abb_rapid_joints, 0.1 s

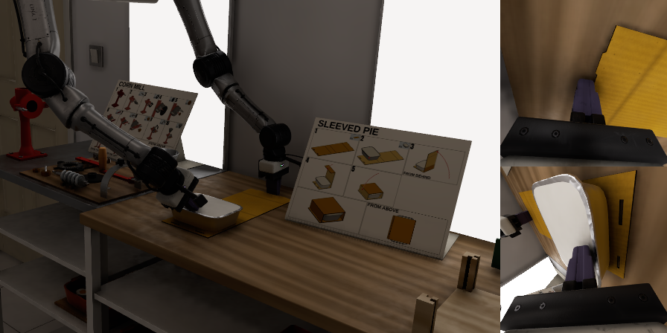R joints 20 11 -44 50 79 -53 -6, 430 -46 62, -4 71 -70, 3 -70 -71, 0. L joints 11 17 -18 56 18 -64 12, 412 329 13, 0 5 -100, 10 -99 -5, 0. Torso joints 710. Base. Camera 1366 -999 536, -60 76 -27, 77 63 5
T_ROB_R: MoveAbsJ [20.3,10.7,-43.8,50.4,78.7,-52.9,-6.1], vmax, fine, tool0;
T_ROB_R: g_MoveTo 0.0;
T_ROB_L: MoveAbsJ [10.6,16.9,-17.8,56.2,18.2,-63.8,12.2], vmax, fine, tool0;
T_ROB_L: g_MoveTo 0.0;
Set_torso [710.0];
Set_base [0.0,0.0,0.0];

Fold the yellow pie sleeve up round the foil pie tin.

T_ROB_R: MoveAbsJ [20.4,10.7,-43.8,50.1,78.4,-52.7,-6.0], vmax, fine, tool0;
T_ROB_L: MoveAbsJ [11.3,16.5,-17.9,56.1,18.3,-65.7,12.7], vmax, fine, tool0;
T_ROB_L: g_MoveTo 0.3;
